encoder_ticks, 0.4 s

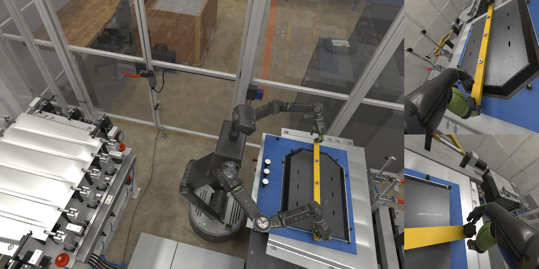R joints 78 46 -67 80 47 -85 61, 624 -350 278, -1 -1 -100, 84 -54 0, 40, tips 2 17 123, 26 71 125, 7 74 126, -10 41 58, -22 40 53. L joints 78 50 -54 65 96 -83 -42, 583 334 319, -1 1 -100, -59 81 1, 57, tips 15 -11 124, 24 -83 125, 6 -83 125, -10 -40 66, -21 -39 59. Torso joints 420. Base. Camera 58 -1062 1865, -13 61 -78, 97 25 3
2937,2575,1280,2956,2578,1084,2741,40,2,17,123,26,71,125,7,74,126,-10,41,58,-22,40,53,2935,2616,1428,2787,3137,1104,1570,57,15,-11,124,24,-83,125,6,-83,125,-10,-40,66,-21,-39,59,420,0,0,2048

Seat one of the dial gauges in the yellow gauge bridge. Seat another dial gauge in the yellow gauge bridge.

2936,2573,1279,2952,2578,1085,2741,58,15,11,124,24,83,125,6,83,126,-10,40,63,-21,39,59,2903,2692,1439,3021,3203,1100,1646,57,16,-12,124,24,-83,125,6,-82,125,-10,-40,66,-21,-39,59,421,0,0,2048
